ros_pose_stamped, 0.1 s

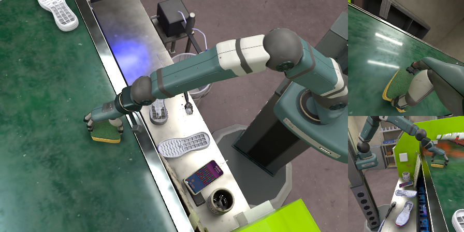R 553 -482 325, 13 8 -99, 54 -84 0, 69, tips 16 3 124, 21 86 126, 5 87 125. Camera 811 -144 1356, -38 -18 -91, -61 79 10
pose: {position: {x: 0.5535, y: -0.4816, z: 0.3250}, orientation: {x: -0.958, y: -0.278, z: -0.073, w: 0.023}}
gripper: {position: 0.0687}
thumb: {thumb_x: 0.0161, thumb_y: 0.0025, thumb_z: 0.1238}
index: {index_x: 0.0213, index_y: 0.0856, index_z: 0.1255}
middle: {middle_x: 0.0048, middle_y: 0.0868, middle_z: 0.1252}

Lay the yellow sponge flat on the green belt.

pose: {position: {x: 0.5518, y: -0.4835, z: 0.3245}, orientation: {x: -0.957, y: -0.279, z: -0.072, w: 0.021}}
gripper: {position: 0.0533}
thumb: {thumb_x: 0.0150, thumb_y: 0.0097, thumb_z: 0.1243}
index: {index_x: 0.0212, index_y: 0.0817, index_z: 0.1256}
middle: {middle_x: 0.0046, middle_y: 0.0845, middle_z: 0.1250}
